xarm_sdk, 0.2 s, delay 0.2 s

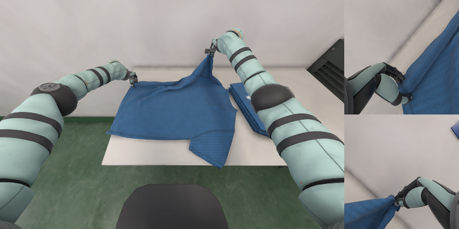R 819 -225 185, 37 -2 -93, 93 -4 37, 0, tips 13 34 106, 18 43 106, 3 40 106. L 749 238 28, 5 -1 -100, -100 8 -6, 36, tips 12 -15 104, 18 -63 105, 3 -64 105. Base. Head 0 45. Camera 163 0 518, 58 0 -82, 0 -100 0
right.set_servo_cartesian([818.5, -225.1, 184.9, 158.1, 0.2, 87.4])
right.set_gripper_position(0)
right.move_thumb(12.5, 34.1, 105.5)
right.move_index(18.4, 43.2, 105.7)
right.move_middle(2.7, 40.5, 106.3)
left.set_servo_cartesian([749.2, 238.2, 27.8, -176.8, -0.2, -94.7])
left.set_gripper_position(375)
left.move_thumb(12.2, -15.4, 104.1)
left.move_index(17.7, -63.2, 105.2)
left.move_middle(3.4, -63.7, 105.4)
base.move(0.0, 0.0, 0.0)
head.move(-0.1, 44.9)

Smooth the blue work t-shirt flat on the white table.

right.set_servo_cartesian([818.4, -224.9, 185.0, 158.1, 0.2, 87.4])
right.move_thumb(19.9, 78.9, 74.8)
right.move_index(14.4, 14.2, 87.7)
right.move_middle(5.2, 24.2, 95.6)
left.set_servo_cartesian([751.4, 238.0, 21.3, -177.8, 0.1, -94.8])
left.set_gripper_position(377)
left.move_thumb(12.3, -15.6, 104.1)
left.move_index(17.7, -62.8, 105.2)
left.move_middle(3.4, -64.0, 105.3)
base.move(0.1, 0.0, 0.0)
head.move(-0.1, 44.8)
